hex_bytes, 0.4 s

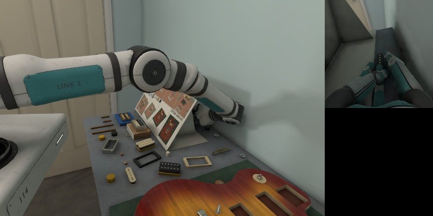R 163 384 834, -44 42 79, 54 83 -14, 33, tips 0 26 130, 25 -4 155, 14 21 156, -11 18 155, -26 -2 155. Camera 428, 2 39 92, 100 -4 0

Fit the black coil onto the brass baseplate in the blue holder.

7FC8167D57ED7F280EC268008008008008008008008008007FE81F7FF800800800
